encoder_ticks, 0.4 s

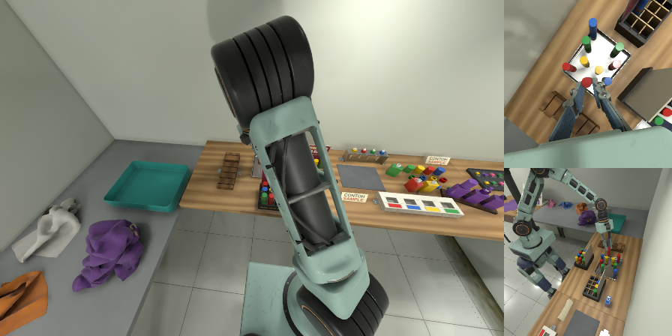R joints -47 35 -27 98 -2 41 64, 556 176 142, 26 -19 -95, -60 -80 0, 21. Torso joints 397. Base. Camera -3 144 680, 65 7 -76, 11 -99 0
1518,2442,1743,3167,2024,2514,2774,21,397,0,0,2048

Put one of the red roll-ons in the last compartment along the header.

1545,2345,1722,3195,1999,2566,2719,15,397,0,0,2048
